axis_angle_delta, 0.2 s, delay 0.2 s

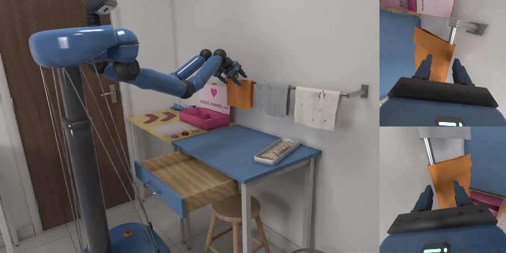R 840 -76 1144, 70 0 -71, -71 0 -70, 51. L 843 64 1143, 71 0 -71, 71 0 71, 51. Base. Camera -377 -1503 1431, 48 83 -29, 85 -52 -7

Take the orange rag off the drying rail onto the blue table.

right position: 1.2 0.0 0.0; rotation: -0.32 -0.95 0.00 0.5; gripper: 4.6
left position: 1.0 -0.1 0.1; rotation: -0.33 -0.80 -0.50 0.1; gripper: 4.6
base: 0.0 0.0 0.0
